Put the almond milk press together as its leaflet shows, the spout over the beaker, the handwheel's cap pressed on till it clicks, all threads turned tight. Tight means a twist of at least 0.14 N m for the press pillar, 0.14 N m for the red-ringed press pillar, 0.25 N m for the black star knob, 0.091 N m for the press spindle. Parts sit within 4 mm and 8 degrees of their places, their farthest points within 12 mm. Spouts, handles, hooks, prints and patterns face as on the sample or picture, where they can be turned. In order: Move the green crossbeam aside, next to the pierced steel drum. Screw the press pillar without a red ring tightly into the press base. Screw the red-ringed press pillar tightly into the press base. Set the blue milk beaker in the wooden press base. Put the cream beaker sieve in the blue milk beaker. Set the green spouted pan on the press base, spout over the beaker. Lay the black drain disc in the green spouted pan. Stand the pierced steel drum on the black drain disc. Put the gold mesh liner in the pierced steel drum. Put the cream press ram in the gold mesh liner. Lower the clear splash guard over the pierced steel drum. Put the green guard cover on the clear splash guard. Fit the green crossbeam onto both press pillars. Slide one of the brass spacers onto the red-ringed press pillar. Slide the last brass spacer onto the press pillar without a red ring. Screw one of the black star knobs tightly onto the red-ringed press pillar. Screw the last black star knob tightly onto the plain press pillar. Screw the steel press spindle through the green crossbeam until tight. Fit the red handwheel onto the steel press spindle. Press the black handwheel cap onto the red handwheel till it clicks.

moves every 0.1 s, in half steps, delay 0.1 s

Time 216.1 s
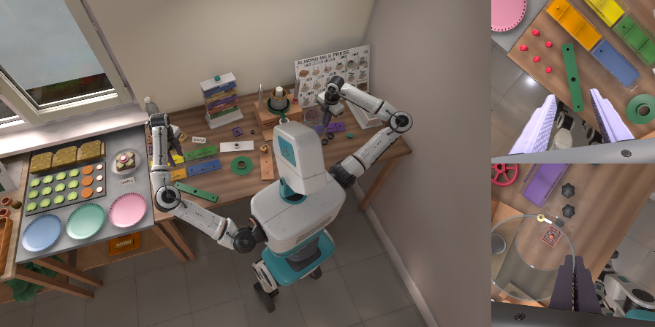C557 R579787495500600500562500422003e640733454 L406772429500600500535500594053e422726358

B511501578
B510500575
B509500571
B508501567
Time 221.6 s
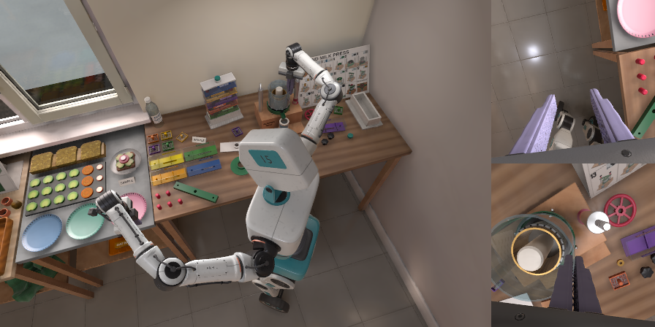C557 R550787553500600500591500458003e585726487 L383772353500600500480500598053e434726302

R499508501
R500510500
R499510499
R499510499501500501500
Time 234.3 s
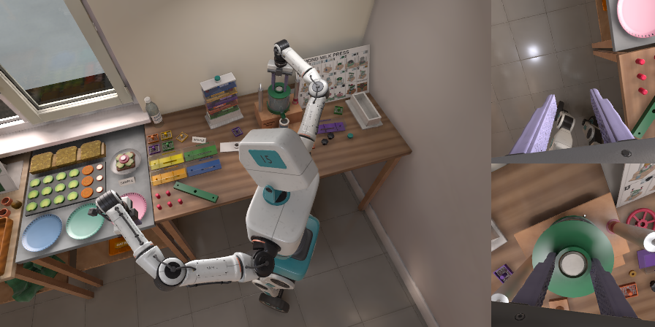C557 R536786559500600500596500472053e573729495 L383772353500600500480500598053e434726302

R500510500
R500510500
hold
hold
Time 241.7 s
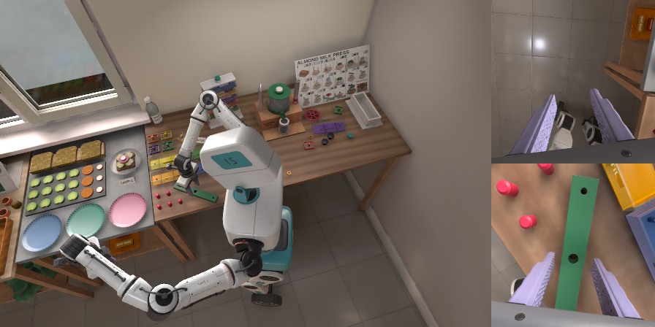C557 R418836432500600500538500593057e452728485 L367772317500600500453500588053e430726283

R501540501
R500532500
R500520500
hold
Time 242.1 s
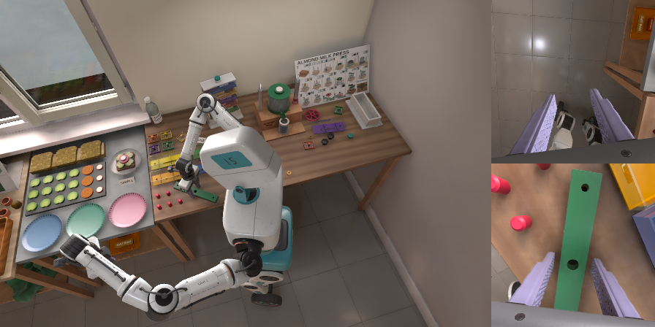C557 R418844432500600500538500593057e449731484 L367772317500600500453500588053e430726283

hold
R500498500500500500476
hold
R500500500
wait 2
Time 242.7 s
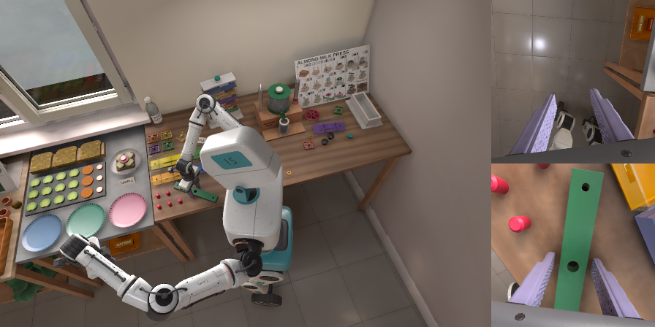C557 R418844432500600500538500593055e449731484 L367772317500600500453500588053e430726283

hold
hold
R500500500500500500492
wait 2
R500488500
R500472500
R499444499
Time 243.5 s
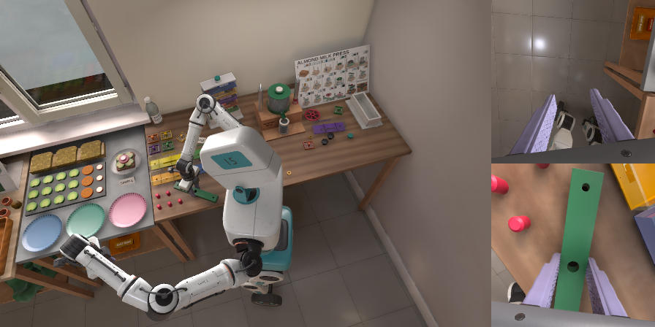C557 R418844433500600500538500593039e449731484 L367772317500600500453500588053e430726283

R500418500e536472519
R501400504
R501394507
R499394514500498500500
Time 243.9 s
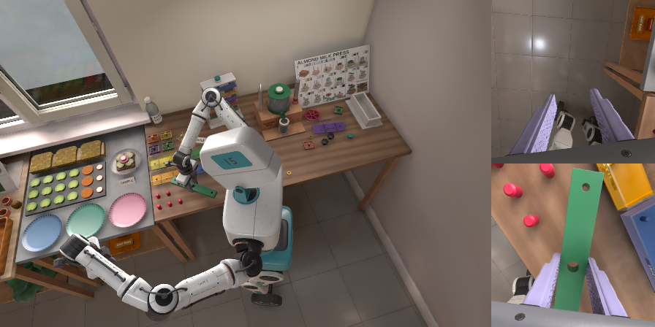C557 R418828433500600500538500593039e456725487 L367772317500600500453500588053e430726283

R499398523
R500410544500498500500e554494532
R504428564500494500500
R522448580500492500500
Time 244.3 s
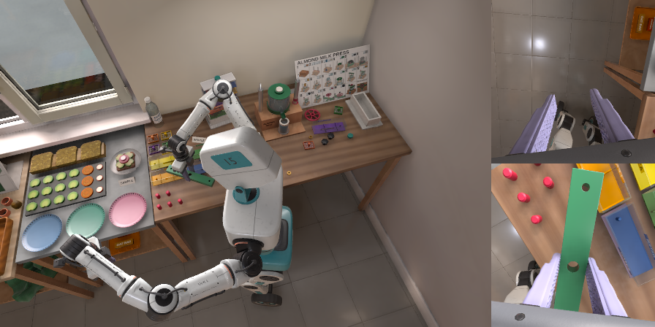C557 R418804440500600500536500593039e471721495 L367772317500600500453500588053e430727283

R542462587500490500500
R556470584503490500500
R563470581503490500500
R568470576501490499500e579572547
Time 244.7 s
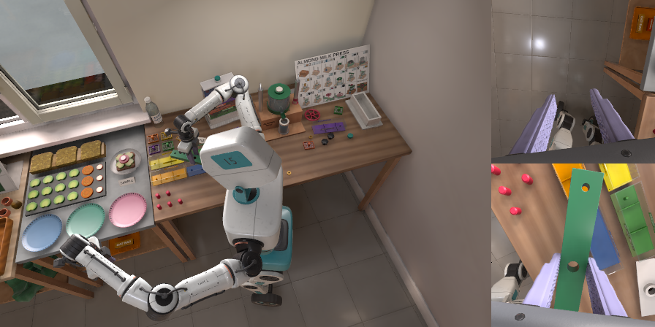C557 R426797456499600499529501596039e485727504 L367772317500600500453500588053e430727283

R572470575501490499500e570588541
R573470574501490499500
R569472567501490499500
R549480545503494497500
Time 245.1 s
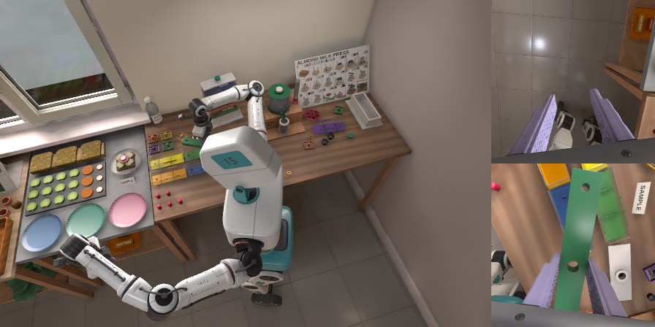C557 R442790473499600499522501598039e502746513 L367772317500600500453500588053e430726283

R526488525503496497500e518516502
R512492513e516496499
R511490512503498500500e517490498
R514492512e523490498
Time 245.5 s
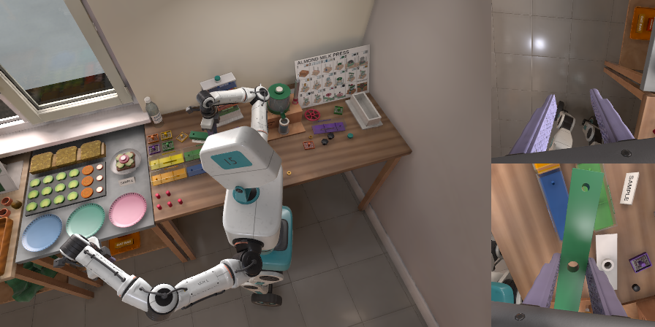C557 R449787479500600500518500598039e507754514 L367772317500600500453500588053e430727283

R514492512500498500500e526492498
R514492512e526494498
R514492512e523496498
R514492512
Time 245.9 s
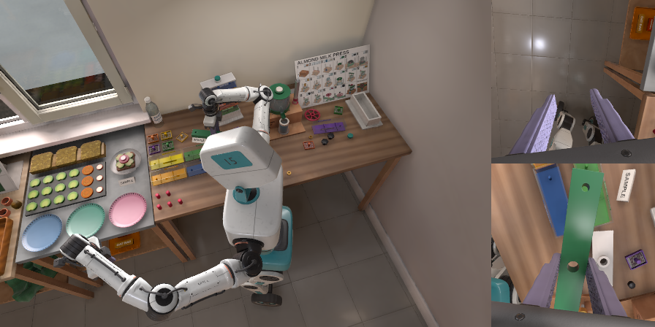C557 R452786482500600500516500599039e511752514 L367772317500600500453500588053e430726283

R515492513500498500500
R514492515
R530486527500496500500e566458477
R554476550500492500500e607434454
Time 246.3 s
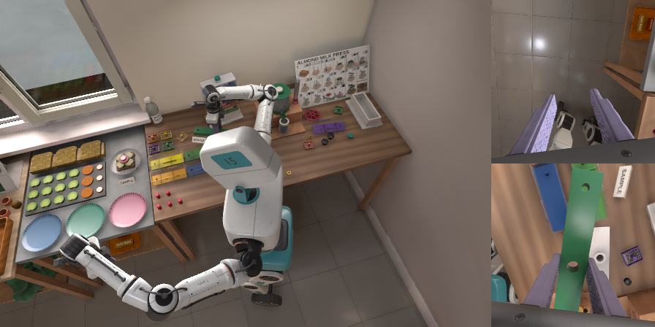C557 R455785485500600500515500599039e517749512 L367772317500600500453500588053e430726283

R571468565501490501500e622430434
R578466570501490501500e604438427
R575466570501488499500e584444426
R574466568501488499500e562466440
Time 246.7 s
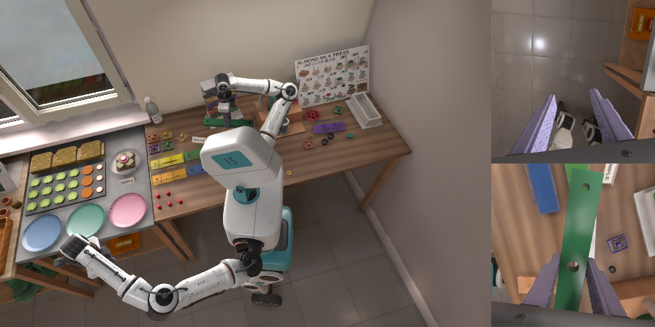C557 R469780498499600499508501600039e541736499 L367771317500600500453500588053e430726283

R575466570503490497500e544494462
R576468571501490499500e532512479
R573468571501488499500e525506480
R575468570501488499500e520488474
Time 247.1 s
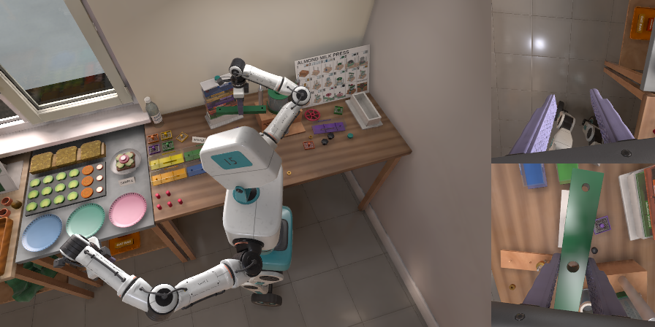C557 R485773513499600499500501600039e552733490 L367772317500600500453500588053e430726283

R574466568503490497500e512484478
R574466568503490497500e505492490
R573466571501488499500e497488494
R573468571501488499500e492476494
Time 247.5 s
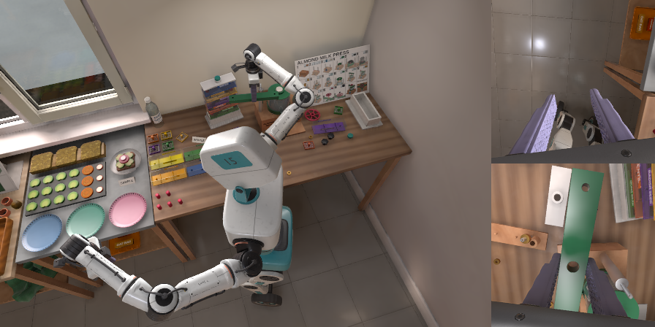C557 R502766528499600500492500600039e555731485 L367772317500600500453500588053e430726283

R572468570501490499500e483470496
R573470571503490497500e476470503
R573474571503488497500e468472513
R573478571503488497500e459476521
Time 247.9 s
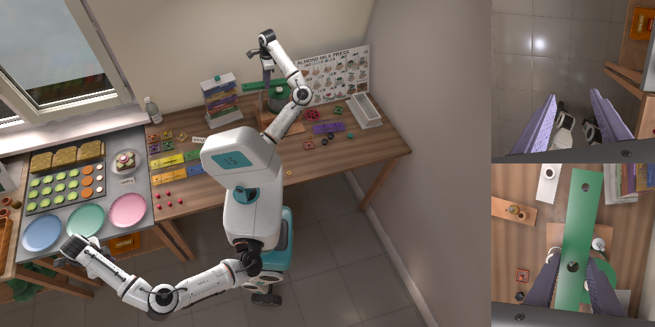C557 R519760543499600499483500599039e552726485 L367772317500600500453500588053e430726283

R568492565500490497500e456488526
R556512555500492497500
R534526537500494497500
R512530516e501504501
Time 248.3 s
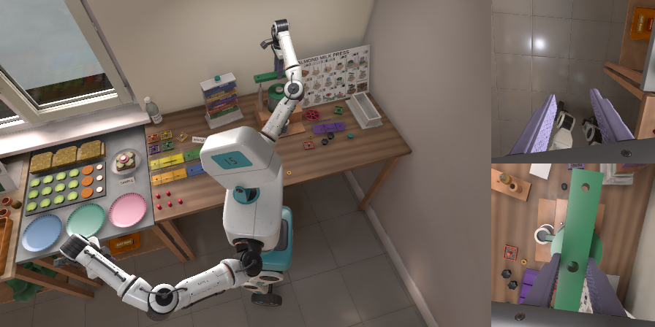C557 R534759557499600500476500597039e544724490 L367772317500600500453500588053e430726283

R498522504e506498492
Re505498493
hold
R497498500
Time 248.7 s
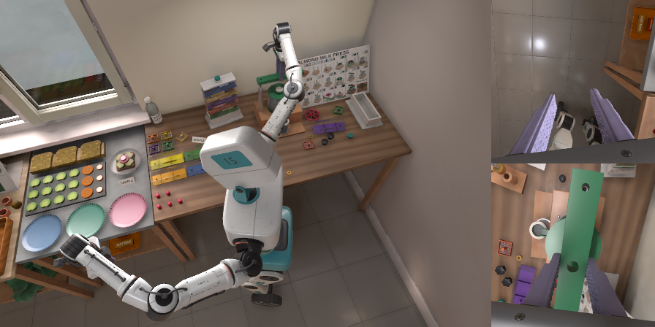C557 R536763559500600500475500597039e545725490 L367772317500600500453500588053e430726283

R499498499500500500500
R499500499
R497504497
R497506497
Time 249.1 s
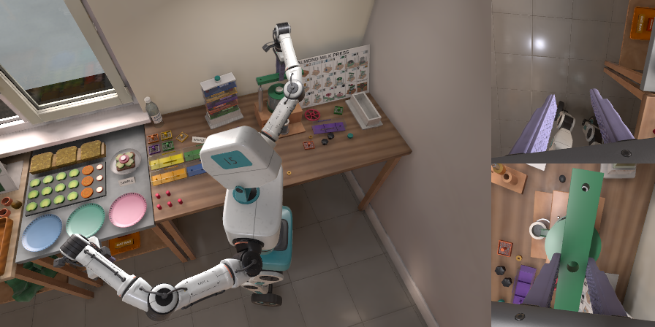C557 R535764559500600500475500597039e545725490 L367772317500600500453500588053e430726283

R499508499
R500508500
R500508500
R500508500
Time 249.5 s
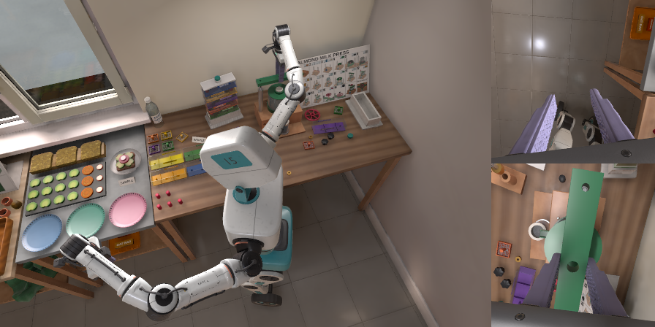C557 R535766559500600500475500597039e546726490 L367772317500600500453500588053e430726283

R499506499
R499506499
R501508499
R501508499
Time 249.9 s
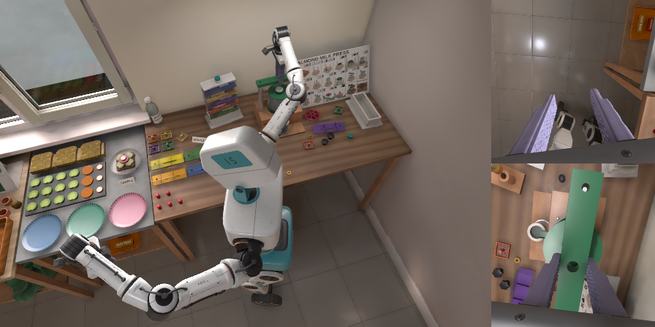C557 R535768559500600500475500597039e547727490 L367772317500600500453500588053e430726283

R500506500
R500506500
R499508499
R499508499
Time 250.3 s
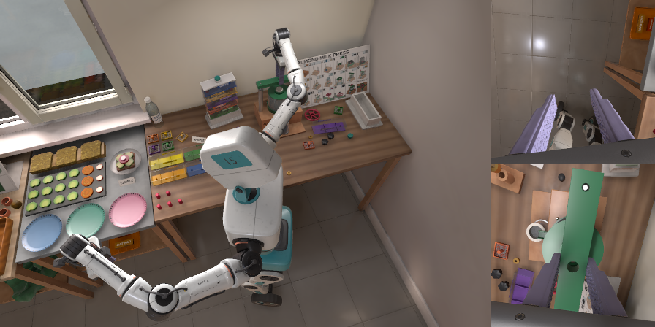C557 R535771559500600500475500597039e548728489 L367772317500600500453500588053e430726283

R501508499
R501508499
R500508500
R499506499
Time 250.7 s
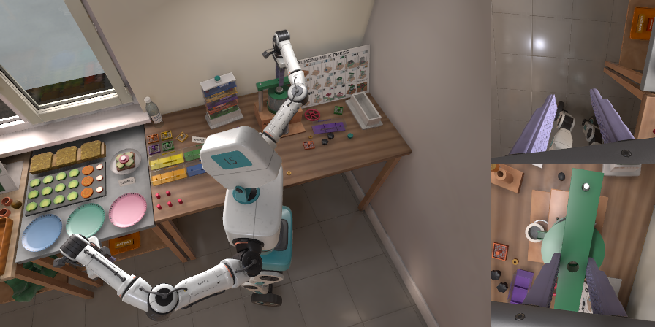C557 R535773559500600500475500597039e550729489 L367772317500600500453500588053e430726283

R499506499
R500508500
R500508500
R500506500
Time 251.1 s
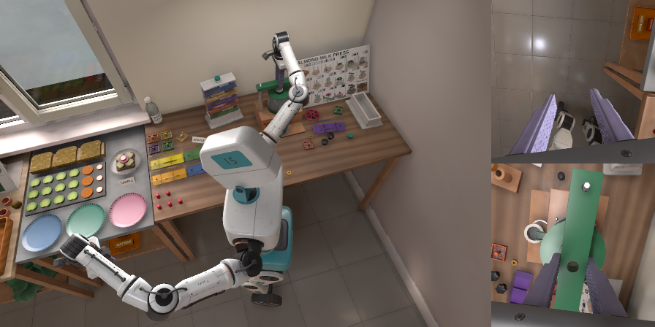C557 R535775559500600500475500597039e550730489 L367772317500600500453500588053e430726283

hold
R500498500
hold
hold
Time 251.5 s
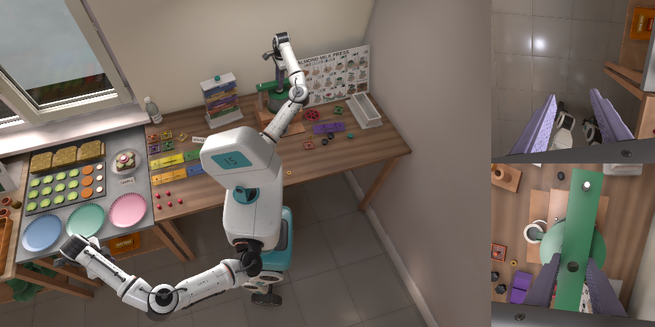C557 R535776559500600500475500597039e550730489 L367772317500600500453500588053e430726283

hold
hold
hold
R501500499500500500514
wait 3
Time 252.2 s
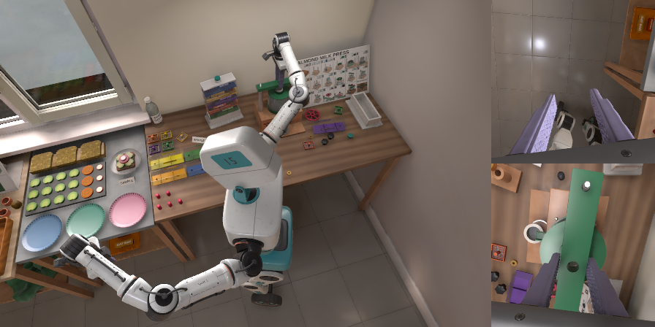C557 R535775559500600500475500597051e551730489 L367772317500600500453500588053e430726283

hold
hold
R500474500
R499444499
R493424493
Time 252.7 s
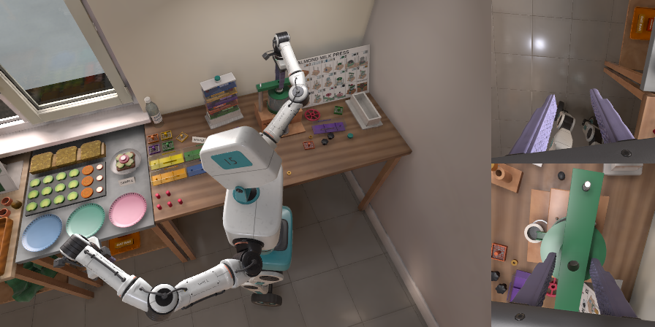C557 R535772559500600500475500597053e548727489 L367772317500600500453500588053e430726283

R482418484500498500500
R462430464500496500500
R440452444500494500500
R428486430500494500500
